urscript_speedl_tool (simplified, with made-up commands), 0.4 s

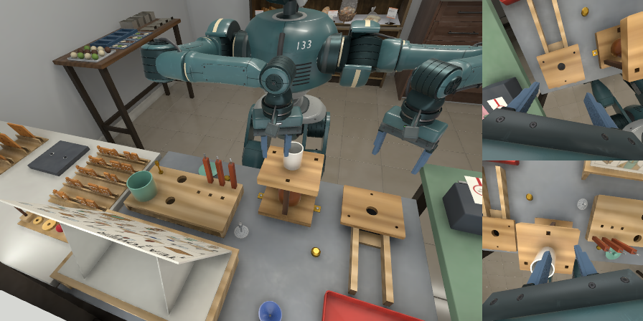R 57 433 476, -1 100 0, -100 -1 0, 44. L 352 447 442, 0 100 0, -65 0 76, 87. Base. Camera 1418, -5 69 72, 100 7 0

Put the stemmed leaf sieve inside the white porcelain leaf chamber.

right: speedl(in_tool([0.081, 0.115, 0.147, 0.01, -0.01, 0.39]), a=5)
right: rq_move(190)
left: speedl(in_tool([0.000, 0.000, 0.000, 0.00, 0.00, 0.00]), a=5)
left: rq_move(54)
set_base([0.000, 0.000, 0.000])
